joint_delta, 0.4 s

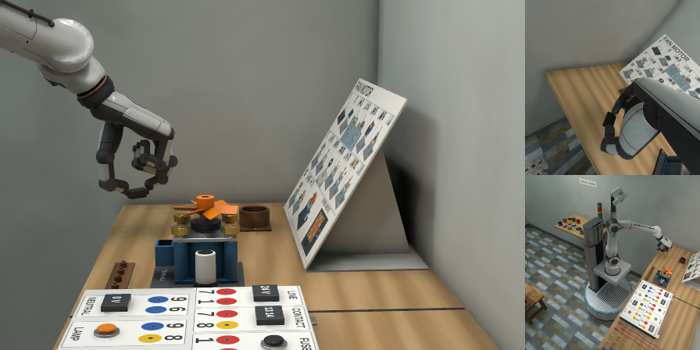R joints -52 -7 118 -28 39 20, 398 408 77, -1 2 -100, 83 56 1, 18, tips 25 39 155, 25 91 157, 9 64 89, -14 60 80, -31 59 73. Torso joints 302. Base. Camera 672 -1046 390, -4 98 -19, 100 4 0

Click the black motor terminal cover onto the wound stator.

R487474507336619711485t502517494i502485493m500500500r500500500l501500500 B500500500
